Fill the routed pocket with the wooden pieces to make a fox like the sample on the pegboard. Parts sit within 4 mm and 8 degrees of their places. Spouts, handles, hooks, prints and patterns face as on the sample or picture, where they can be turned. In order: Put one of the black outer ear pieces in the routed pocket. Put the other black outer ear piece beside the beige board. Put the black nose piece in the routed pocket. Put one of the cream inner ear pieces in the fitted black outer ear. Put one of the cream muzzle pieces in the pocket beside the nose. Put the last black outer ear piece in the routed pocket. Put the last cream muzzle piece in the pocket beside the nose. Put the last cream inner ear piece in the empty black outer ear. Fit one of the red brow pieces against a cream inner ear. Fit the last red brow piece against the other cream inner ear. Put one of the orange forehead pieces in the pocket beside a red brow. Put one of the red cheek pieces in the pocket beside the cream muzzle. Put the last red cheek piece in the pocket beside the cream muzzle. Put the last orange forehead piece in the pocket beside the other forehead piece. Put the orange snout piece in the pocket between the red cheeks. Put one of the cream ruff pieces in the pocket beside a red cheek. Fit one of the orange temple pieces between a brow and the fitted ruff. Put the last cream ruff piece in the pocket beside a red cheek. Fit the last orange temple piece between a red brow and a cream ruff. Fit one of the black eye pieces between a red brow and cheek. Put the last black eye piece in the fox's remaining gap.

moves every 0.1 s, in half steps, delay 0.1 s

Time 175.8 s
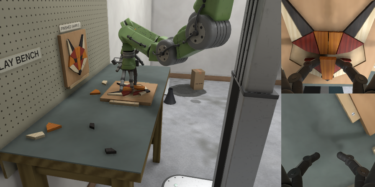C524 R482596569500600500428500430126t518396628i518604628m482526647r482474647e547552530 L487601511504600500520500598126t518599632i518395627m482476647r482524647e530543448

L502508498
L502510498
L502510498
L502508498
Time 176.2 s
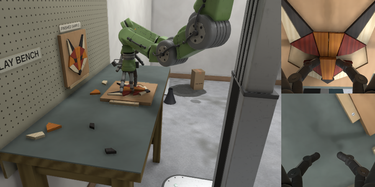C524 R482596569500600500428500430126t518396628i518604628m482526647r482474647e547552530 L487603511503600499520500598126t518599632i518395627m482476647r482524647e530544448

L502506498
L502504498
hold
hold
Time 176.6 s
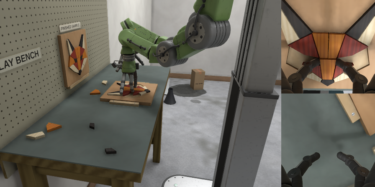C524 R482596569500600500428500430126t518396628i518604628m482526647r482474647e547552530 L487604511503600500520500598126t518599632i518395627m482476647r482524647e531544448

hold
Lt500496504m500495500r500505500
Lm500496500r500504500
Lt500496504m500496500r500504500
Lt500497502m500497500r500503500
